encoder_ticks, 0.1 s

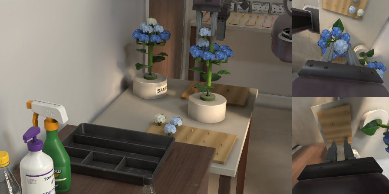R joints 4 12 35 113 0 21 -4, 356 -210 979, -1 0 -100, 0 100 0, 25. L joints -27 11 26 104 -1 39 -63, 375 28 1053, 0 1 -100, 100 -1 0, 39. Torso joints 784. Base. Camera 88 1640 1446, 28 -89 -37, -95 -30 2
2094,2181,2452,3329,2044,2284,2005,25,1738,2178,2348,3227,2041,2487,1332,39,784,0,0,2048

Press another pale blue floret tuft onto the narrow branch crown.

2094,2182,2451,3328,2045,2284,2003,25,1668,2187,2326,3198,2053,2529,1398,29,784,0,0,2048
